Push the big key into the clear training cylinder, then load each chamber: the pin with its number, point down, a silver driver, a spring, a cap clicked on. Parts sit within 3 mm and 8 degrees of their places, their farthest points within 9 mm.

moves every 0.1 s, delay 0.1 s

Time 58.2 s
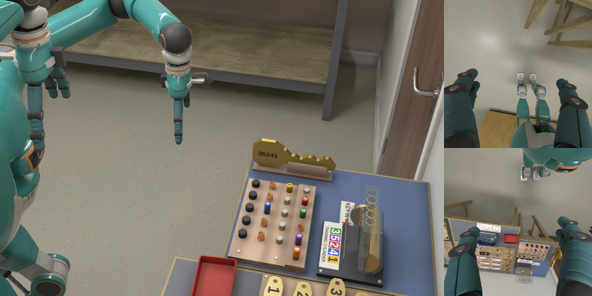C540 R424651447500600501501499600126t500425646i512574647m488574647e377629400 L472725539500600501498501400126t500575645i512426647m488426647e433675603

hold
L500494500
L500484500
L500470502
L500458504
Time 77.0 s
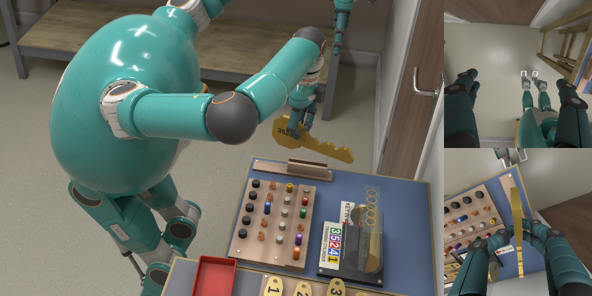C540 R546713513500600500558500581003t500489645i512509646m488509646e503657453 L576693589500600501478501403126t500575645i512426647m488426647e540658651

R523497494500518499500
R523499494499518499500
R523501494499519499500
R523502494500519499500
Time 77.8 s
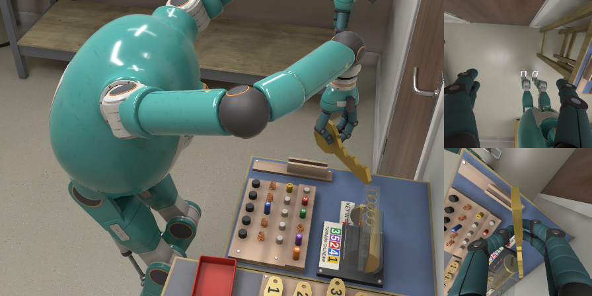C540 R566715507501600499592500539003t500489645i512509646m488509646e509658460 L576693589500600501478501403126t500575645i512426647m488426647e540659651

R521507494500519499500
R521509495500518499500
R521510494499518499500
R520511495499519499500
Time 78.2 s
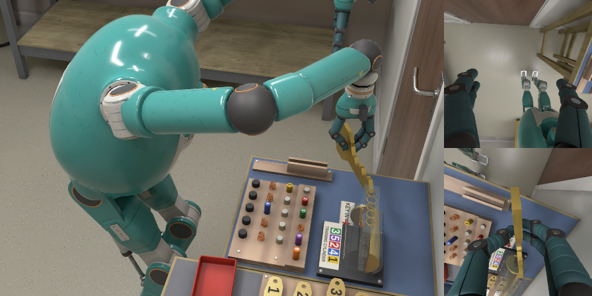C540 R575718504501600499599499512003t500489645i512509646m488509646e513661464 L576693589500600501478501403126t500575645i512426647m488426647e540659651

R518513495500519499500i500473485m500474486
R516516496500518499500
R514517496500517499500
R511519497500511499500e507507507
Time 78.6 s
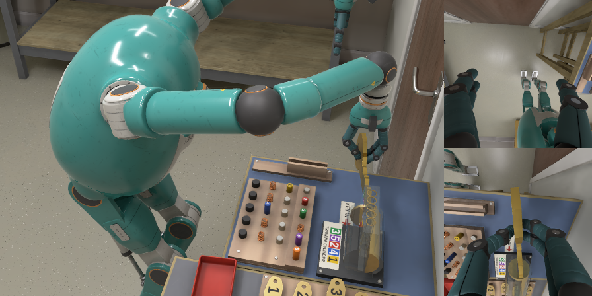C540 R583725502502600498599498484003t500489645i512509646m488509646e517665468 L576693589500600501478501403126t500575645i512426647m488426647e540659651

R507519498
R503511500
R500505500500500500500
R500500500
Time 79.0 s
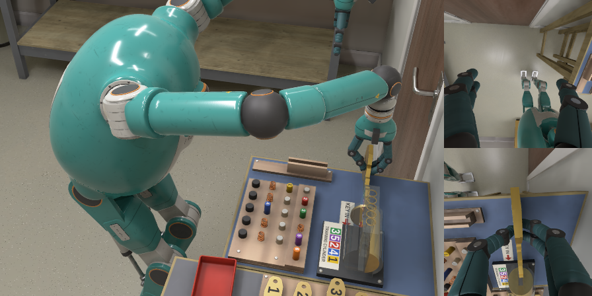C540 R585732502502600498597498477003t500489645i512509646m488509646e518668469 L576693589500600501478501403126t500575645i512426647m488426647e540658651

hold
hold
R499500500499500499500
R497501498498500498500
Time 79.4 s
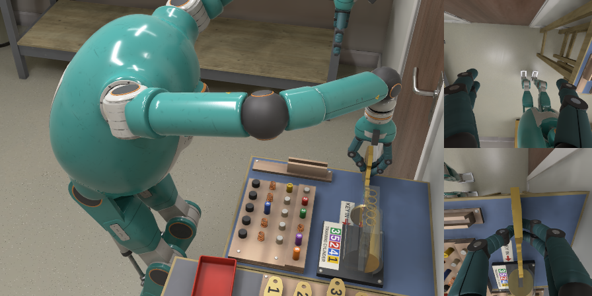C540 R585732501502600498597497477003t500489645i512509646m488509646e518668468 L576693589500600501478501403126t500575645i512426647m488426647e540658651

R497501497498500498500
R497500496498500498500
R498500495
R498499494
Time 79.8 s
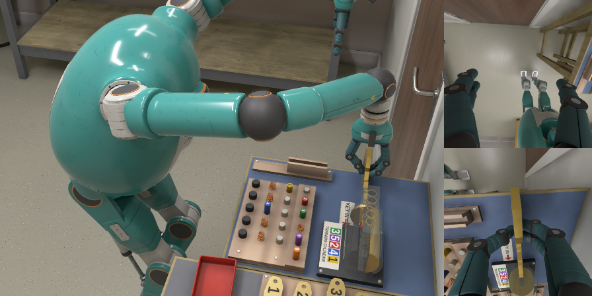C540 R584733500505600495597494477003t500489645i512509646m488509646e517667466 L576693589500600501478501403126t500575645i512426647m488426647e540658651

R498500495
R499499495
R499499496
hold
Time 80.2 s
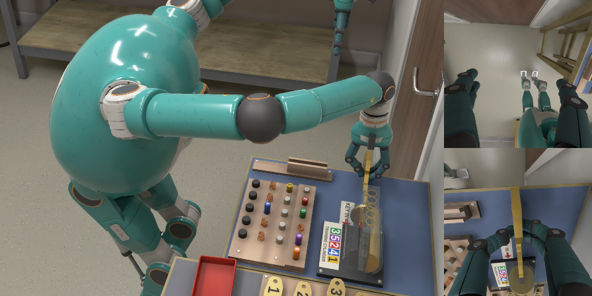C540 R584733498505600495597494477003t500489645i512509646m488509646e516667465 L576693589500600501478501403126t500575645i512426647m488426647e540658651

hold
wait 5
R498500490
R496500481
R494499474
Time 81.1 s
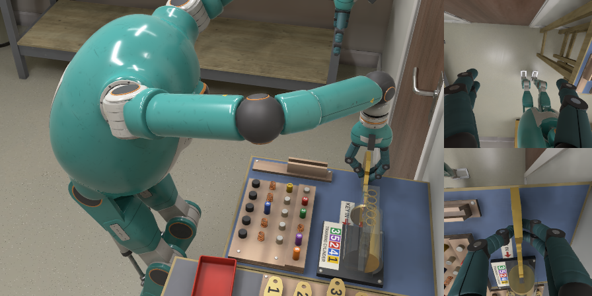C540 R583733495505600495597494477003t500489645i512509646m488509646e514667462 L576693589500600501478501403126t500575645i512426647m488426647e540658651

R493498472
R494498471e488497484
R494499472e488497485
R494499472e489499486
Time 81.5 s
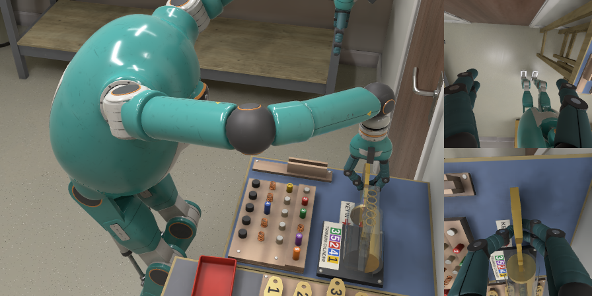C540 R580733484505600495597494477003t500489645i512509646m488509646e509666455 L576693589500600501478501403126t500575645i512426647m488426647e540658651

R493500473e489500486
R494499476
R495500481t500521488i500479489m500480490
Rt500508497i500493497m500493497
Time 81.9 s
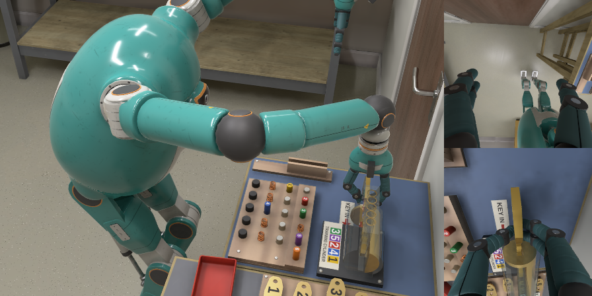C540 R578733473505600495597494477003t500489645i512509646m488509646e505667450 L576693589500600501478501403126t500575645i512426647m488426647e540658651

R498500496t500499500i500501500m500501500
Rt500498500i500502500m500502500
Rt500497500i500503500m500503500
Rt500496500i500503500m500503500
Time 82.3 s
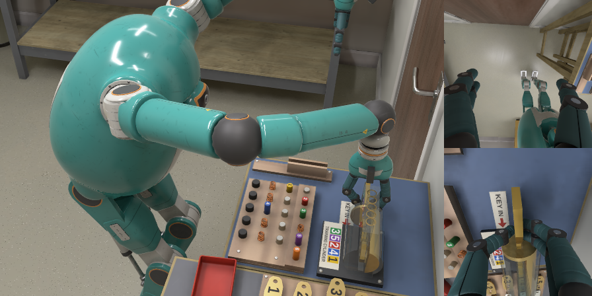C540 R578733471505600495597494477008t500487645i512512647m488512647e505667449 L576693589500600501478501403126t500575645i512426647m488426647e540658651

Rt500493500i500508499m500507499
Rt500495500
Ri500505500
Rm500502500
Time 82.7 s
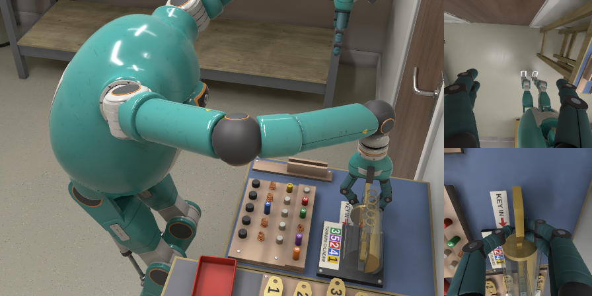C540 R578733471505600495597494477021t500481645i512519646m488518646e505667450 L576693589500600501478501403126t500575645i512426647m488426647e540658651

R500499502
R502500510
R505500520501500501500i500499500
R507500530502500502500
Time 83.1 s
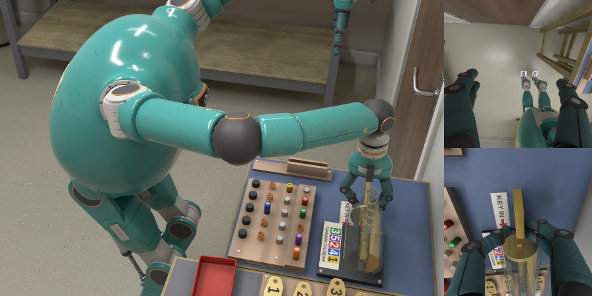C540 R578733474505600495597494477022t500481645i512520647m488519646e507667452 L576693589500600501478501403126t500575645i512426647m488426647e540658651

R510500536502500503500
R512502535502500503500e520502527
R514503530502500502500
R514503515502500501500
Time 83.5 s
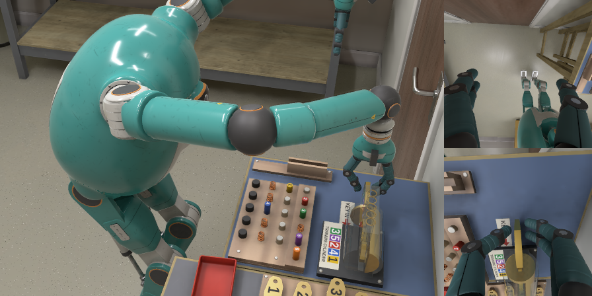C540 R583733489501600498597499477022t500481645i512519647m488519646e515668462 L576693589500600501478501403126t500575645i512426647m488426647e540658651

R512504500501500501500
R506502491
R500500489
R497500488
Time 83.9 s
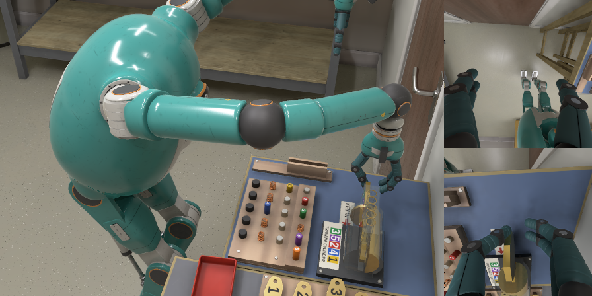C540 R587734489500600500597500477022t500481645i512519647m488519646e516671464 L576693589500600501478501403126t500575645i512426647m488426647e540658651

R497500487t500499501
R497500486
R497500487
hold
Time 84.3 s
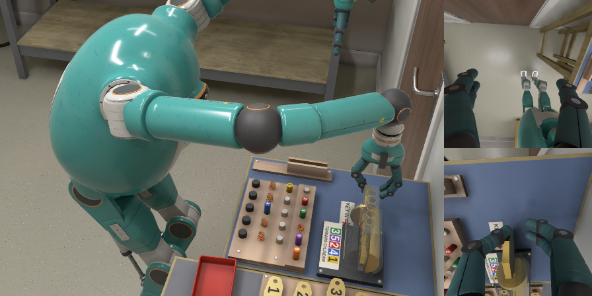C540 R585734484500600500597500477022t500480646i512519647m488519646e515671461 L576693589500600501478501403126t500575645i512426647m488426647e540658651

hold
R500501499
R500500503t500503500i500497500m500497501
R499495504t500504499i500497499m500499500
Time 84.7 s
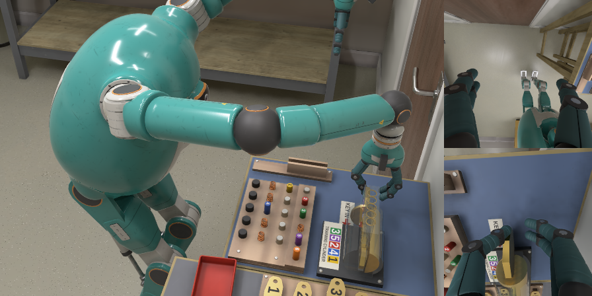C540 R585734484500600500597500477022t500480646i512519647m488519646e515671461 L576693589500600501478501403126t500575645i512426647m488426647e540658651

R498487505t500511496i500491497m500493498
R493475504t500518492i500486495m500487495
R486466502e490480494
R476463498t500493503i500504502m500502502e481475487
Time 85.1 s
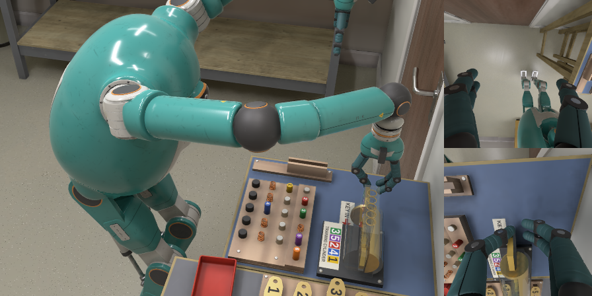C540 R583727486500600499597500477000t500494641i512509644m488511644e512666460 L576693589500600501478501403126t500575645i512426647m488426647e540658651

R466466493t500487506
R459473488500501500500
R456479485500501499500
R453491482500501499500
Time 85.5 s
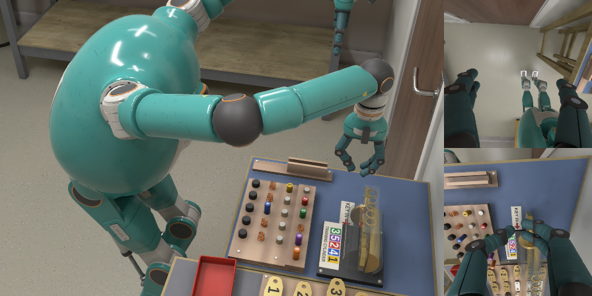C540 R568713483501600499597499476013t500484645i512514646m488514646e499658449 L576693589500600501478501403126t500575645i512426647m488426647e540659651

R453501482e459496469
R457514483500501500500
R462525484500501500500
R472535488500501500500
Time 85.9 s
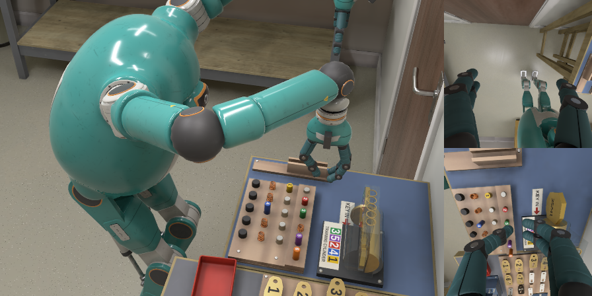C540 R549716475503600499597497475015t500483646i512515646m488515647e482659436 L576693589500600501478501403126t500575645i512426647m488426647e540658651

R482537492500501500500
R491533496
R497524499
R499514500
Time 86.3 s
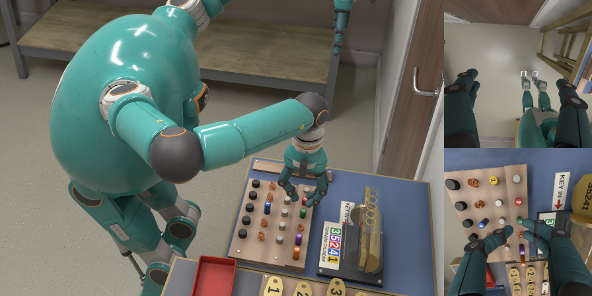C540 R542730472503600499597497474015t500483646i512515646m488515647e479663432 L576693589500600501478501403126t500575645i512426647m488426647e540658651

R500506500
hold
hold
R500500500
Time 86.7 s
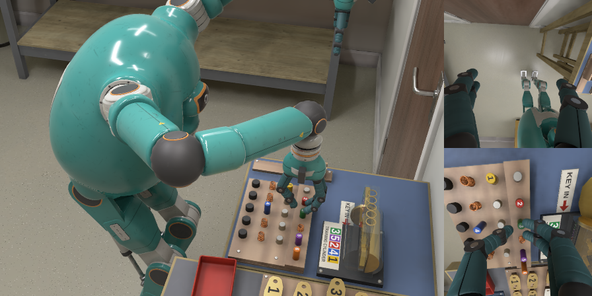C540 R542733472503600499597497474015t500483646i512515646m488515647e479664432 L576693589500600501478501403126t500575645i512426647m488426647e540658651

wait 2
R501505499
R501510499
R501511499t500504499i500498500m500497499
R501510499t500503500i500497500m500497500
R500507500t500505500i500496500m500495500
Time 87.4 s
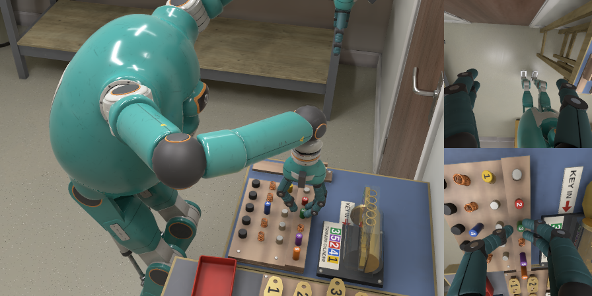C540 R543736472503600499597497474013t500485645i512514646m488514646e480665432 L576693589500600501478501403126t500575645i512426647m488426647e540658651

R500503500t500504500i500496500m500496500
R500501500t500505500i500496500m500495500
Rt500501500i500499500m500499500e499496501
Rt500503499i500498499m500497499
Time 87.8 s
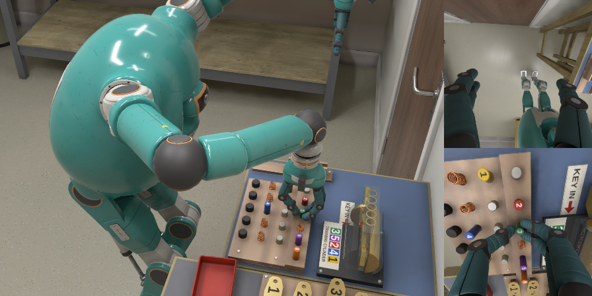C540 R543738472503600499597497474005t500489646i512511647m488511647e480665432 L576693589500600501478501403126t500575645i512426647m488426647e540658651

R500499500t500506497i500496498m500495498
R500493500
R501486500t500507497i500494498m500494498
R502476499
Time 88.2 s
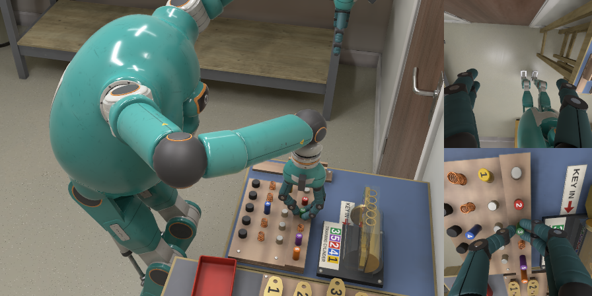C540 R543736472503600499597497474004t500489645i512511646m488510647e480664433 L576693589500600501478501403126t500575645i512426647m488426647e540659651

R505467498
R510458496
R516452494
R523452491e510485512
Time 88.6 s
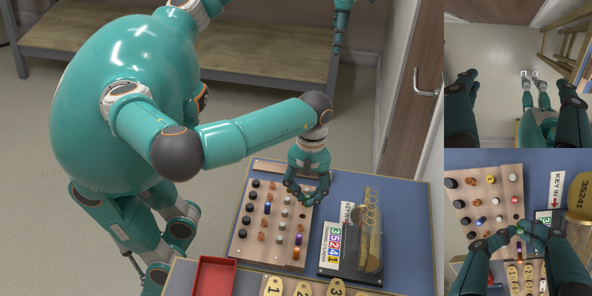C540 R547718470503600499597497474003t500489645i512510646m488509647e480660435 L576693589500600501478501403126t500575645i512426647m488426647e540659651

R529455489500500499500
R535460487
R539467486
R542477485
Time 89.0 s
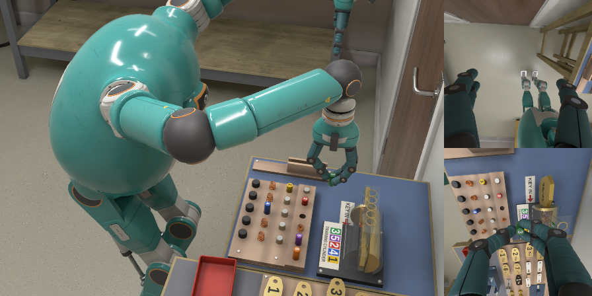C540 R559702465504600500597496474003t500490645i512510646m488509647e489655442 L576693589500600501478501403126t500575645i512426647m488426647e540659651

R541488485
R530502488
R517511492e512502509
R507510496e504500503
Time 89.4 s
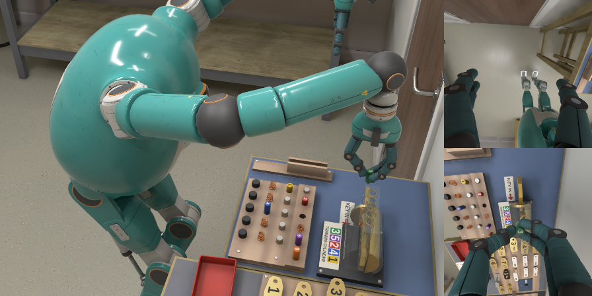C540 R573699460503600500597497474003t500490645i512510646m488509647e499657450 L576693589500600501478501403126t500575645i512426647m488426647e540659651

R502504499e501501500
hold
R500501499
hold
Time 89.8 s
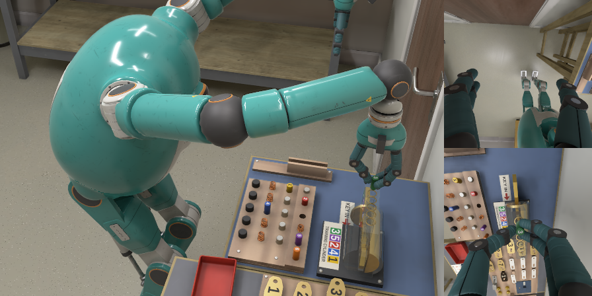C540 R574701459504600499597496474003t500490645i512510646m488509647e500657450 L576693589500600501478501403126t500575645i512426647m488426647e540659651

hold
hold
R500503501
R500507501
R500509501
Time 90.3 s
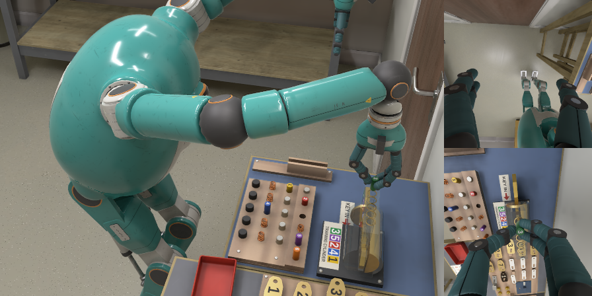C540 R574702459504600499597496474003t500490645i512510646m488509647e499657449 L576693589500600501478501403126t500575645i512426647m488426647e540659651

R500509500
R500508500
R500507500
hold
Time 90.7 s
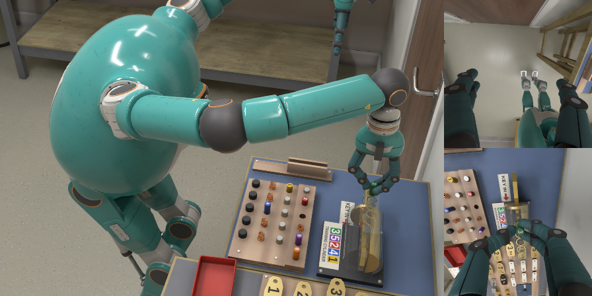C540 R574706459504600499597496474003t500490645i512510646m488509647e499659448 L576693589500600501478501403126t500575645i512426647m488426647e540659651

R500502500
hold
R500500500
Rt500505498i500497498m500496498
Rt500502500i500499500m500499500
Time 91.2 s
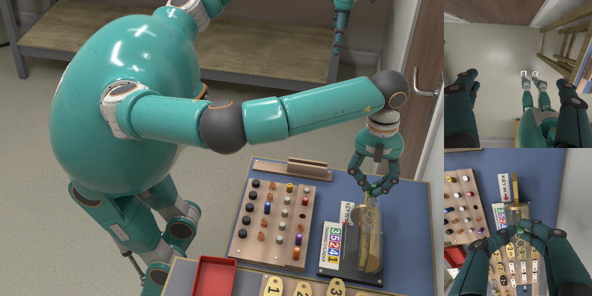C540 R574706459504600499597496474003t500489645i512510646m488509647e499659448 L576693589500600501478501403126t500575645i512426647m488426647e540659651

Rt500499500i500501500m500501500
Rt500498500i500502500m500502500
Rt500496500i500503500m500503500
Ri500504500m500504500
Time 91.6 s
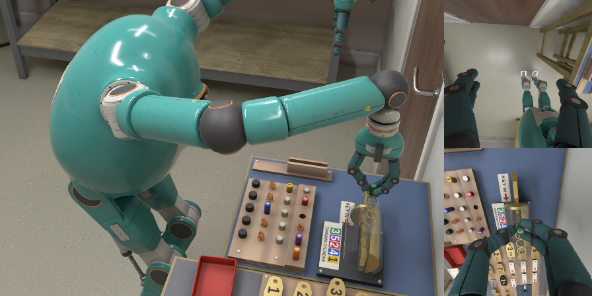C540 R574706459504600499597496474007t500488645i512512646m488511647e499659448 L576693589500600501478501403126t500575645i512426647m488426647e540659651

Rt500497500
Ri500502500m500503500
hold
Rt500499500
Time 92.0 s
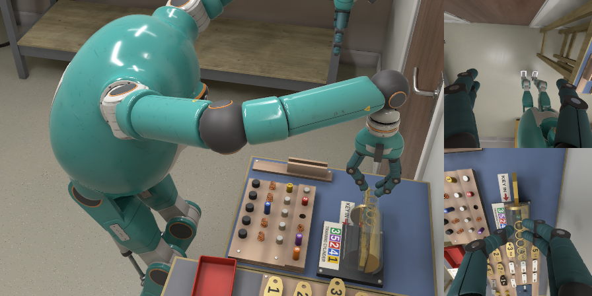C540 R574706459504600499597496474014t500484645i512515646m488515647e499659448 L576693589500600501478501403126t500575645i512426647m488426647e540659651

R499499500
R498495500
R494490499
R482488496
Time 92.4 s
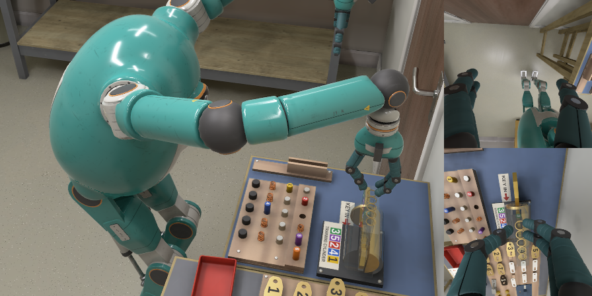C540 R574705459504600499597496474015t500484646i512515646m488515647e498658448 L576693589500600501478501403126t500575645i512426647m488426647e540659651

R470490493
R460497491e465495476
R455506490
R456516490
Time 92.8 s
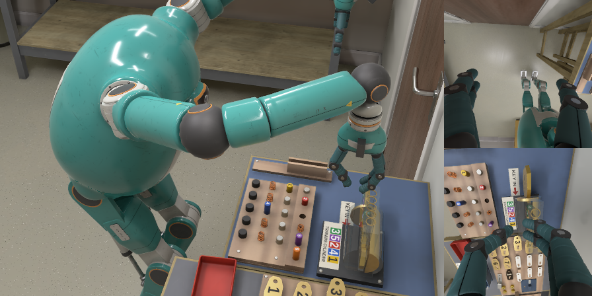C540 R560702457504600499597496474015t500484646i512515646m488515647e484657438 L576693589500600501478501403126t500575645i512426647m488426647e540659651

R459524491
R464532492
R470537494500501501500
R479539496
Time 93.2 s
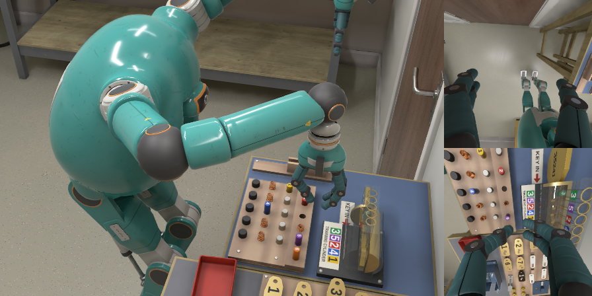C540 R542716453504600499596496474015t500484646i512515646m488515647e469662430 L576693589500600501478501403126t500575645i512426647m488426647e540659651

R487538497
R494532498e495505497
R498523499
R500512501
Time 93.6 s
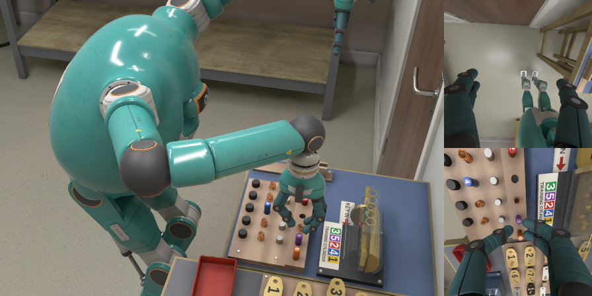C540 R538728452503600499596496473015t500484646i512515646m488515647e466665428 L576693589500600501478501403126t500575645i512426647m488426647e540659651

R500506500
hold
R500500500
hold
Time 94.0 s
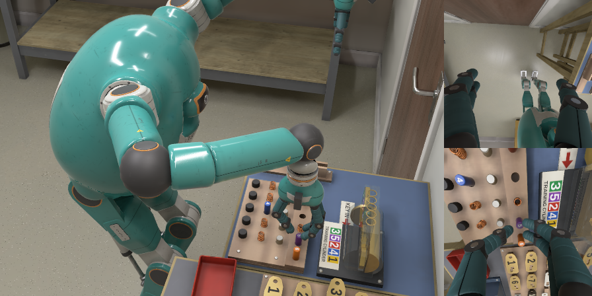C540 R538731452503600499596496473015t500484646i512515646m488515647e466666428 L576693589500600501478501403126t500575645i512426647m488426647e540659651

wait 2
R500505500
R500510500500499500500m500499500
R500512500t500504499i500498499m500497499
R500511500t500503500i500497500m500496500
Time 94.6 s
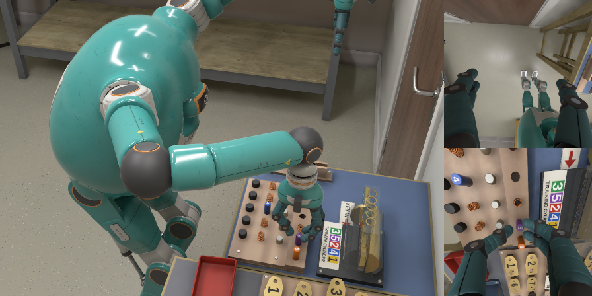C540 R538735452503600499597496474012t500485645i512515646m488514647e467666427 L576693589500600501478501403126t500575645i512426647m488426647e540659651

R500507500t500505500i500496500m500495500
R500503500501500500500t500504500m500495500
Rt500505500i500496500m500495500
R499501500t500499500i500498500m500499500
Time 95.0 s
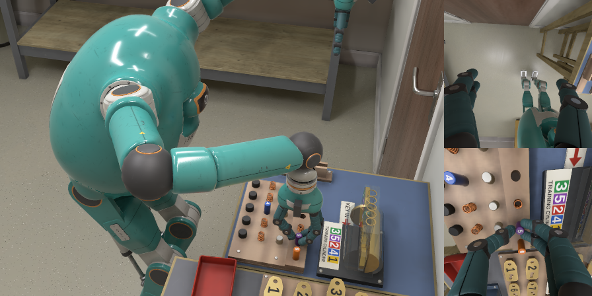C540 R538736452503600499597497474006t500488646i512512647m488510647e467667427 L576693589500600501478501403126t500575645i512426647m488426647e540659651

Rt500503499i500498499m500498499
R500499500t500506497i500496498m500495497
R500494500t500508497
R501486500i500495498m500495498
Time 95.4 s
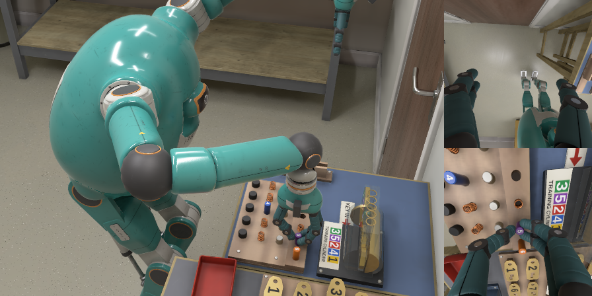C540 R538735452503600499597497474004t500489645i512511646m488509646e467667427 L576693589500600501478501403126t500575645i512426647m488426647e540659651

R503476500
R506466501
R512458501
R518452501499500500500e517484511
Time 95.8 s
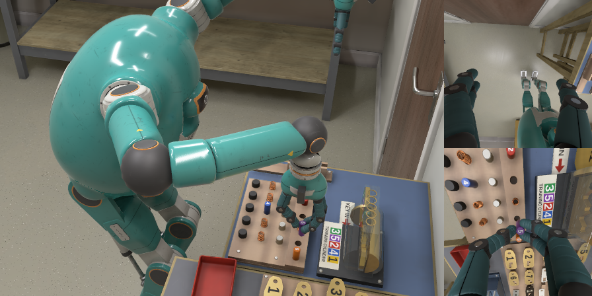C540 R541722452504600500597496474003t500490645i512511646m488509646e468664429 L576693589500600501478501403126t500575645i512426647m488426647e540659651

R525452502
R532455503
R539462503
R543468504
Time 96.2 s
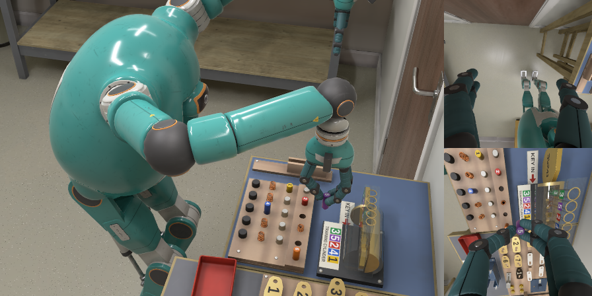C540 R554702453503600499597497474003t500490645i512511646m488509646e481657436 L576693589500600501478501403126t500575645i512426647m488426647e540659651

R545477504
R543488503e539495531
R532502502
R519511501
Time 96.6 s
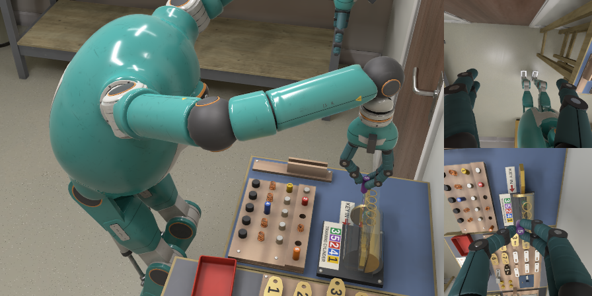C540 R571697455503600499597497474003t500490645i512511646m488509646e497656448 L576693589500600501478501403126t500575645i512426647m488426647e540658651

R508511499
R503505499
R500502500
hold
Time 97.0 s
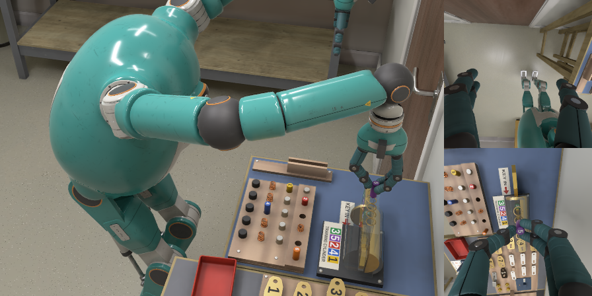C540 R573700455503600499597497474003t500490645i512511646m488509646e499657449 L576693589500600501478501403126t500575645i512426647m488426647e540658651

R500500500
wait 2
R500504500
R499509500
R499512500
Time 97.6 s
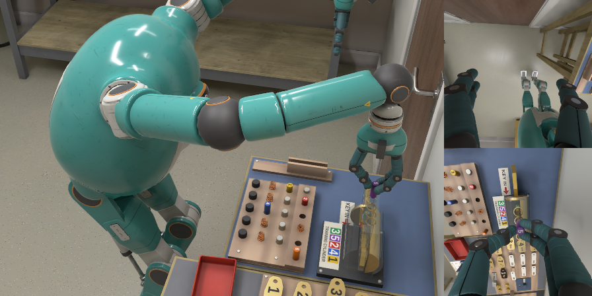C540 R573701455503600499597496474003t500490645i512511646m488509646e498658448 L576693589500600501478501403126t500575645i512426647m488426647e540658651

R500511500
R500507500
hold
hold
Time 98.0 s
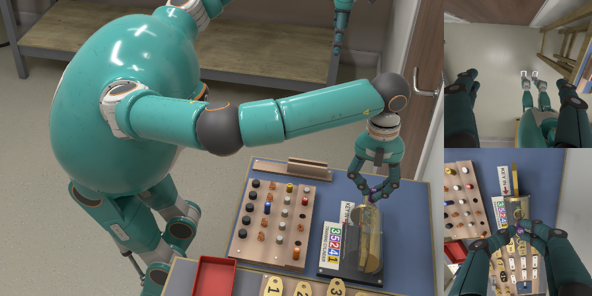C540 R573705455503600499597496474003t500490645i512511646m488509646e498659447 L576693589500600501478501403126t500575645i512426647m488426647e540658651

Rt500504498i500496499m500497499
Rt500501500i500499500m500499500
Rt500499500i500501500m500501500
Rt500498500i500502500m500502500
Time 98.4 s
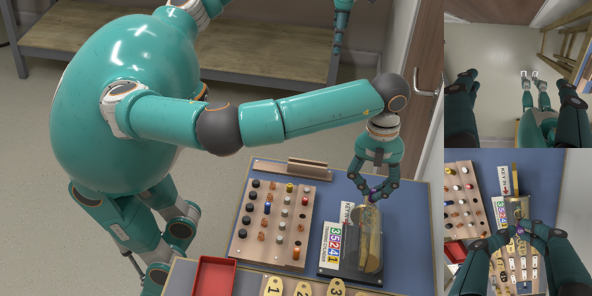C540 R573705455503600499597496474004t500489645i512511647m488510646e498659447 L576693589500600501478501403126t500575645i512426647m488426647e540658651

Rt500497500i500504500m500504500
Rt500497500
Rm500503500
Rt500498500i500501500m500503500
